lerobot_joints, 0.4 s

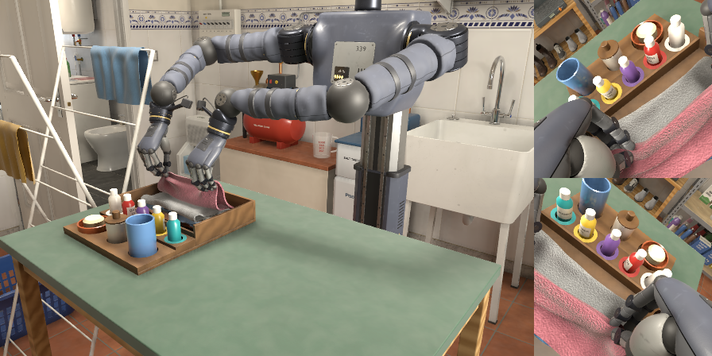R joints 74 79 -94 103 80 -47 24, 473 -388 117, -25 11 -96, 97 11 -24, 0, tips 16 43 123, 23 55 126, 4 55 125, -13 47 122, -28 49 109. L joints 71 -12 -92 70 50 -75 83, 476 -218 117, -25 -10 -96, -96 13 24, 0, tips 14 -43 123, 21 -55 126, 2 -55 126, -13 -47 122, -27 -49 109. Torso joints 807. Base. Camera 1237 634 507, -73 -61 -32, -64 77 -1
{"right_j1.pos": 73.5, "right_j2.pos": 78.7, "right_j3.pos": -94.3, "right_j4.pos": 103.0, "right_j5.pos": 79.7, "right_j6.pos": -46.5, "right_j7.pos": 24.0, "right_grip.pos": 0, "right_thumb_x.pos": 16.2, "right_thumb_y.pos": 42.9, "right_thumb_z.pos": 122.9, "right_index_x.pos": 23.4, "right_index_y.pos": 55.1, "right_index_z.pos": 126.5, "right_middle_x.pos": 3.9, "right_middle_y.pos": 54.9, "right_middle_z.pos": 125.4, "right_ring_x.pos": -12.7, "right_ring_y.pos": 47.3, "right_ring_z.pos": 121.8, "right_little_x.pos": -27.6, "right_little_y.pos": 49.1, "right_little_z.pos": 109.1, "left_j1.pos": 71.3, "left_j2.pos": -12.2, "left_j3.pos": -91.7, "left_j4.pos": 70.4, "left_j5.pos": 50.1, "left_j6.pos": -74.8, "left_j7.pos": 82.8, "left_grip.pos": 0, "left_thumb_x.pos": 13.7, "left_thumb_y.pos": -42.6, "left_thumb_z.pos": 122.7, "left_index_x.pos": 21.3, "left_index_y.pos": -55.0, "left_index_z.pos": 126.2, "left_middle_x.pos": 2.3, "left_middle_y.pos": -55.3, "left_middle_z.pos": 126.1, "left_ring_x.pos": -12.9, "left_ring_y.pos": -47.4, "left_ring_z.pos": 121.8, "left_little_x.pos": -27.4, "left_little_y.pos": -48.5, "left_little_z.pos": 109.4, "t1.pos": 807.5, "forward.pos": 0.0, "left.pos": 0.0, "turn_left.pos": 0.0}

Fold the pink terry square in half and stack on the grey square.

{"right_j1.pos": 73.5, "right_j2.pos": 73.1, "right_j3.pos": -95.5, "right_j4.pos": 95.5, "right_j5.pos": 83.0, "right_j6.pos": -47.8, "right_j7.pos": 21.0, "right_grip.pos": 0, "right_thumb_x.pos": 19.8, "right_thumb_y.pos": 74.8, "right_thumb_z.pos": 104.8, "right_index_x.pos": 18.8, "right_index_y.pos": 31.5, "right_index_z.pos": 115.2, "right_middle_x.pos": 4.6, "right_middle_y.pos": 43.3, "right_middle_z.pos": 120.1, "right_ring_x.pos": -12.7, "right_ring_y.pos": 47.3, "right_ring_z.pos": 121.8, "right_little_x.pos": -27.5, "right_little_y.pos": 49.1, "right_little_z.pos": 109.1, "left_j1.pos": 69.6, "left_j2.pos": -13.8, "left_j3.pos": -90.8, "left_j4.pos": 61.8, "left_j5.pos": 53.1, "left_j6.pos": -71.3, "left_j7.pos": 76.2, "left_grip.pos": 0, "left_thumb_x.pos": 20.0, "left_thumb_y.pos": -74.1, "left_thumb_z.pos": 105.3, "left_index_x.pos": 19.3, "left_index_y.pos": -32.5, "left_index_z.pos": 115.1, "left_middle_x.pos": 4.5, "left_middle_y.pos": -42.5, "left_middle_z.pos": 119.3, "left_ring_x.pos": -12.7, "left_ring_y.pos": -47.8, "left_ring_z.pos": 121.5, "left_little_x.pos": -27.3, "left_little_y.pos": -48.5, "left_little_z.pos": 109.4, "t1.pos": 807.8, "forward.pos": 0.0, "left.pos": 0.0, "turn_left.pos": 0.0}
